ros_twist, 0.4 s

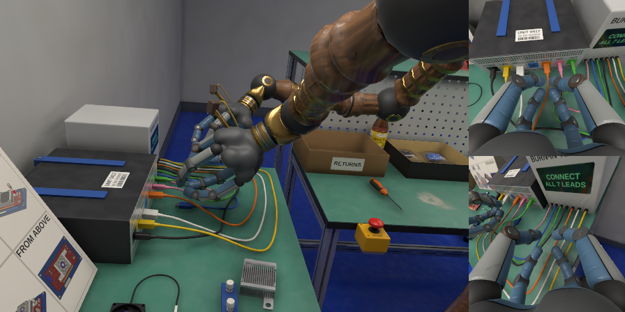R 672 -433 60, 63 54 -56, -18 -59 -78, 36, tips 0 -28 179, 28 0 179, 0 27 179, -27 0 179. L 723 -212 82, 76 -15 -63, 30 -79 54, 18, tips 0 19 179, 19 0 179, 0 -19 179, -19 0 179. Camera 745 492 454, -15 -91 -39, -99 13 8

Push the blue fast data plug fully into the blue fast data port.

right_twist: {linear: {x: -0.001, y: -0.001, z: 0.000}, angular: {x: 0.00, y: 0.00, z: 0.00}}
right_gripper: {position: 0.036}
right_thumb: {thumb_x: 0.000, thumb_y: 0.000, thumb_z: 0.000}
right_index: {index_x: 0.000, index_y: 0.000, index_z: 0.000}
right_middle: {middle_x: 0.000, middle_y: 0.000, middle_z: 0.000}
right_ring: {ring_x: 0.000, ring_y: 0.000, ring_z: 0.000}
left_twist: {linear: {x: -0.073, y: 0.022, z: 0.000}, angular: {x: 0.04, y: 0.15, z: -0.36}}
left_gripper: {position: 0.017}
left_thumb: {thumb_x: 0.000, thumb_y: 0.000, thumb_z: 0.000}
left_index: {index_x: 0.000, index_y: 0.000, index_z: 0.000}
left_middle: {middle_x: 0.000, middle_y: 0.000, middle_z: 0.000}
left_ring: {ring_x: 0.000, ring_y: 0.000, ring_z: 0.000}
